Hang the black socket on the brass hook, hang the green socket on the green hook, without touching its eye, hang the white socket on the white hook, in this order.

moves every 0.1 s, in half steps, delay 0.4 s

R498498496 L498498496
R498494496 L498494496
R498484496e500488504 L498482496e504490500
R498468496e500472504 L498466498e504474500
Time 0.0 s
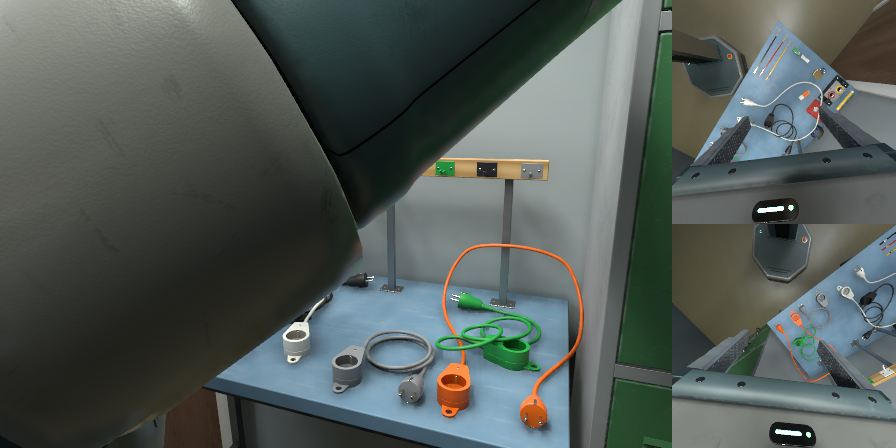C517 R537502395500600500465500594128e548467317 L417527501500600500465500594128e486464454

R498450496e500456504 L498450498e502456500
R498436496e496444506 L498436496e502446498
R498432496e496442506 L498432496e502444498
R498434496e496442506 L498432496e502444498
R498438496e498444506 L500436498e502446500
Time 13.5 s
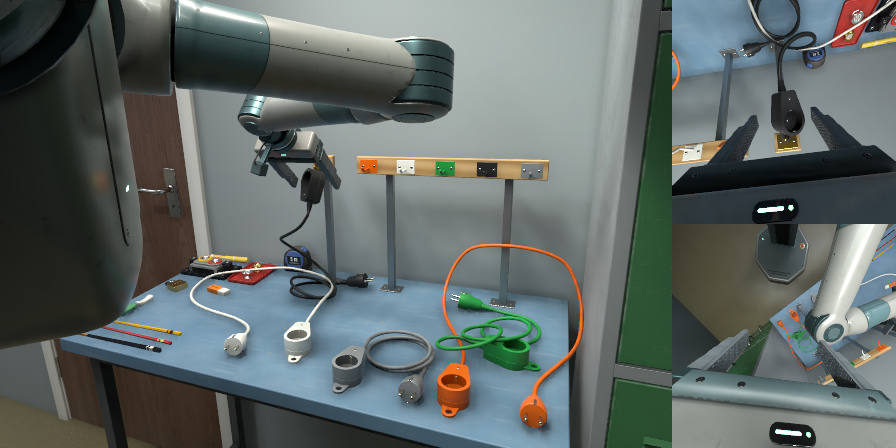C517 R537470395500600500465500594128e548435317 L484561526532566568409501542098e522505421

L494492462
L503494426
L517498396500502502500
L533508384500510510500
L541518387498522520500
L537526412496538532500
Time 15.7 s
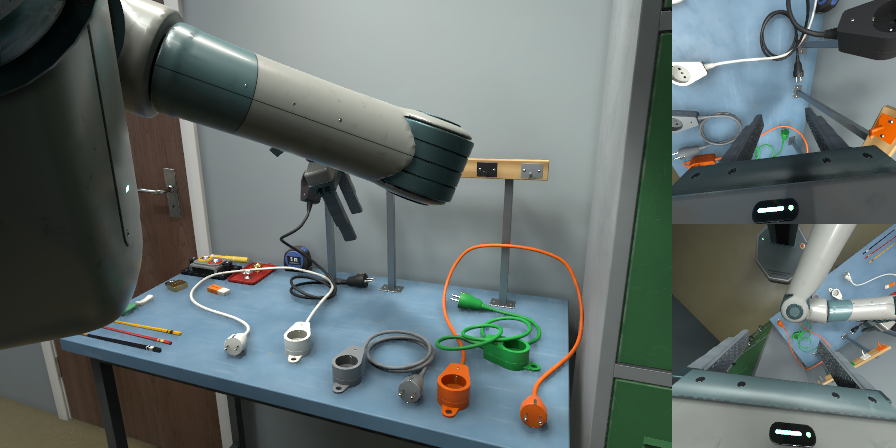C517 R537470395500600500465500594128e548435317 L505577491533590528532462587078e519529397

L556518481520590522500
L558518479520590520500
L558516479522590520500
L556516475522588518500
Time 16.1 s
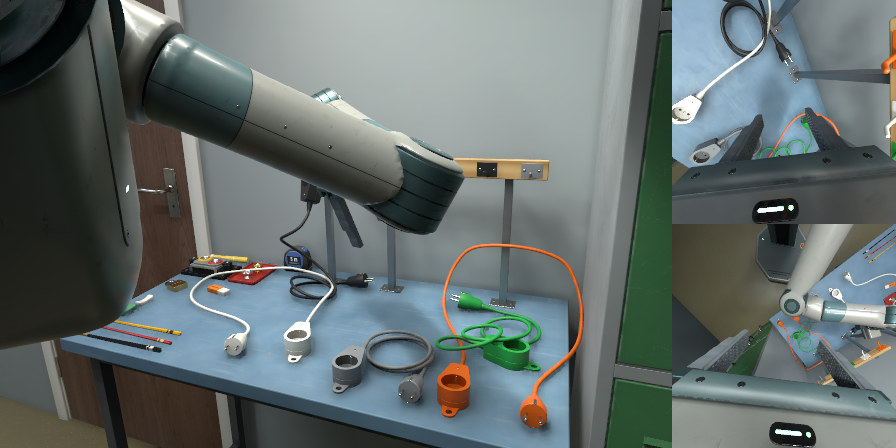C517 R537470395500600500465500594128e548435317 L514581488532592522573461557078e516537394

L558516475522588516500
L558516471522590516500
L558514469520590516500
L556514467520590514500e466546504
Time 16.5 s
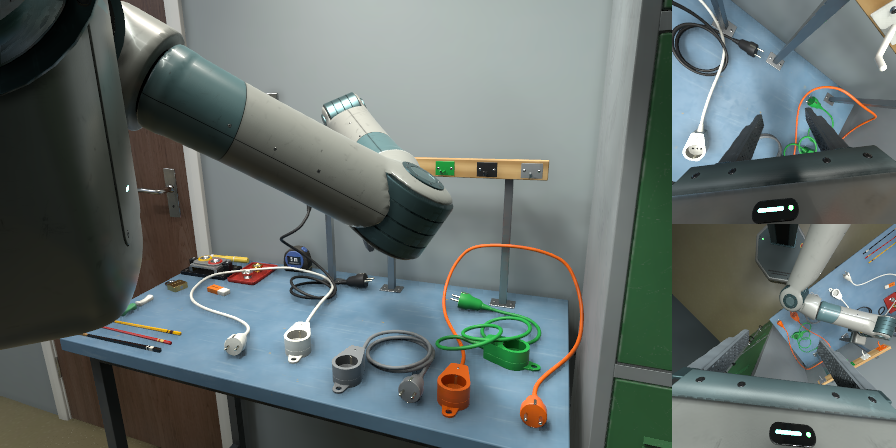C517 R537470395500600500465500594128e548435317 L523584485530594517594468510078e512543393

L556514465520590514500e466544508
L554514461518590512500e466542508
L555514457518592512500
L553512453516592510500
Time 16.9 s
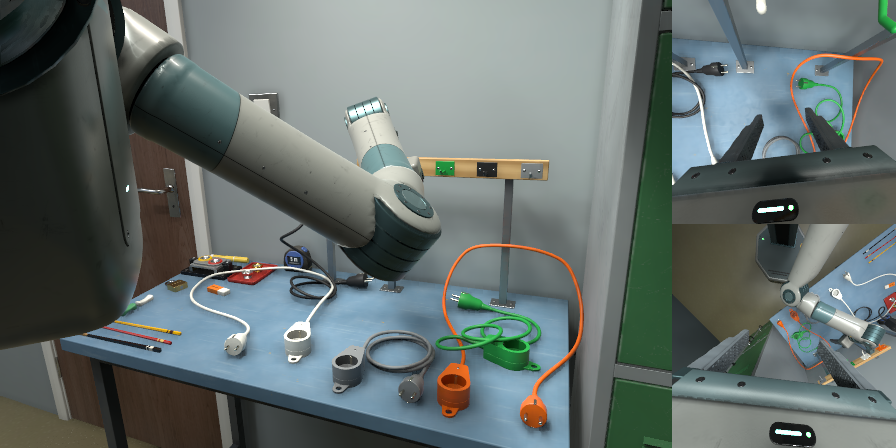C517 R537470395500600500465500594128e548435317 L533586481529595513589478460078e508549392

L553514449516592510500
L551514447514590510500
L549514443512590508500e494508500
L549514439510590506500e502498496
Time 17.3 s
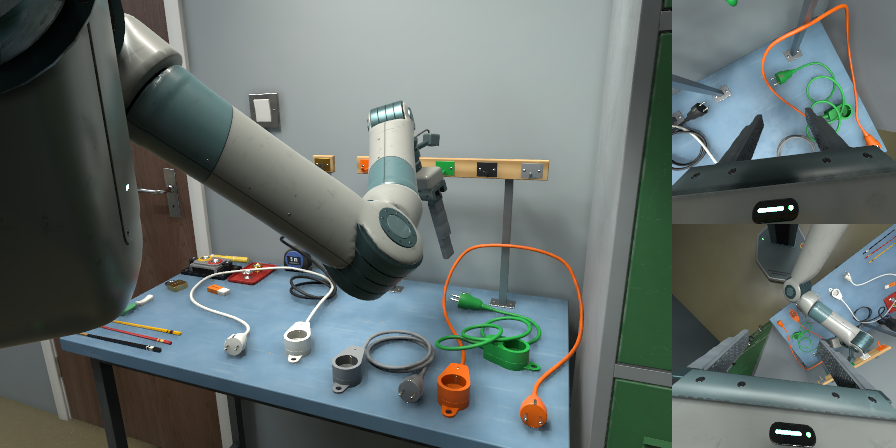C517 R537470395500600500465500594128e548435317 L542589475528596509559490420078e503556393

L549514435508592506500e508492492
L547516431506590504500e506494494
L547516427504590502500
L545518423502590500500e502498500
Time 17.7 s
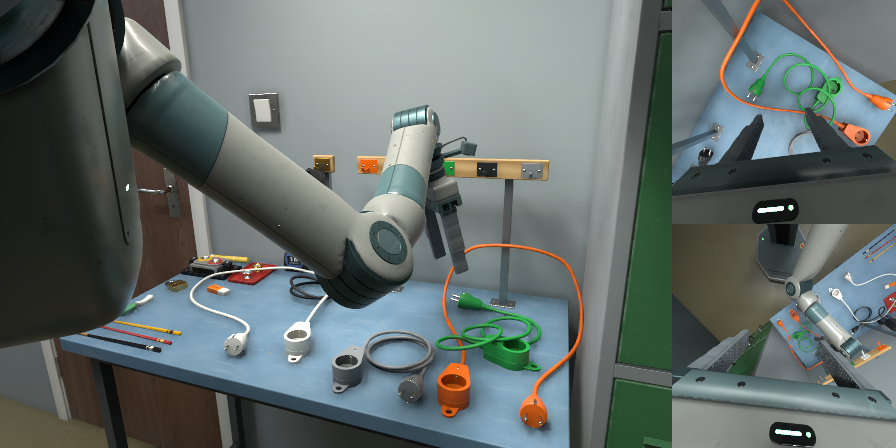C517 R537470395500600500465500594128e548435317 L550592467525597502513499401078e501558393

L545520423500588500500e502496502
L541524425498580498500
L539526431496570498500
L531528446494548498500
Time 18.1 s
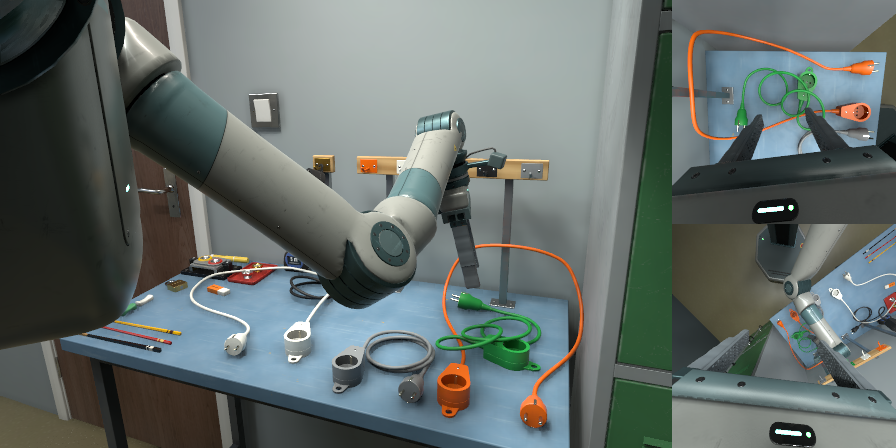C517 R537470394500600500465500594128e548435317 L558595456522597493463502407078e502557391

L524526462496528500500
L514516476
hold
hold
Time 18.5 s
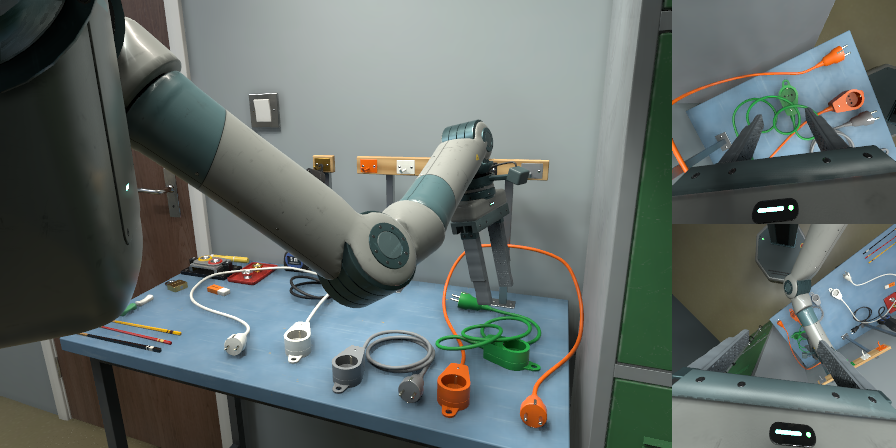C517 R537470394500600500465500594128e548435317 L564599445518597484429501429078e502557392

hold
hold
L502506496498500498488
L504518492498502498500
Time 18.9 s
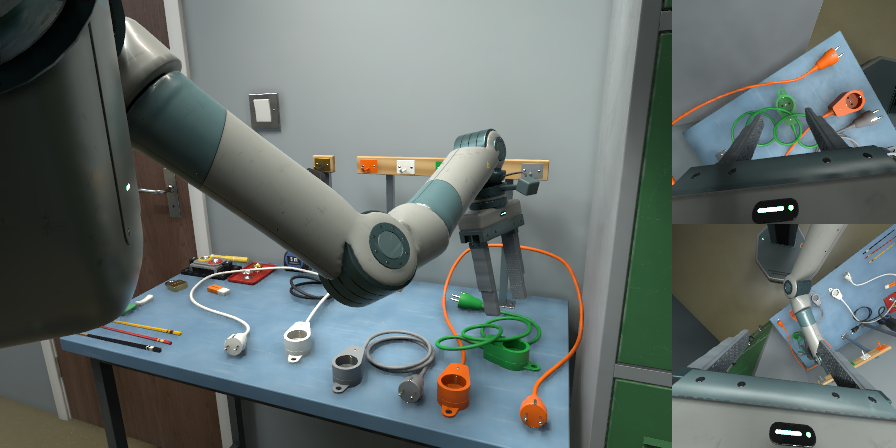C517 R537470394500600500465500594128e548435317 L566601442516597482426500433078e502557391

L510536482e490512506
L514552474500504498500e486516502
L518564468500504498500e482520502
L520570466498504498500e482520502
L514570470
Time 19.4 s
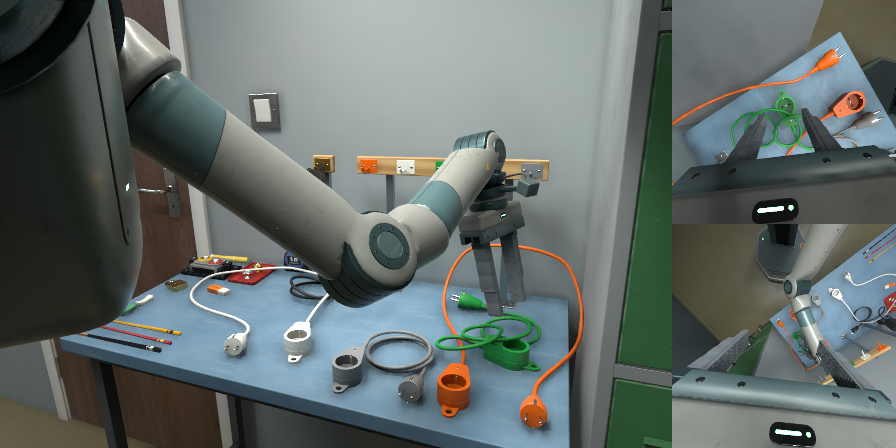C517 R537470394500600500465500594128e548435317 L567603441517597481425500433066e501558391

L508566480
L498550496
L486542504e494506504
L484536506
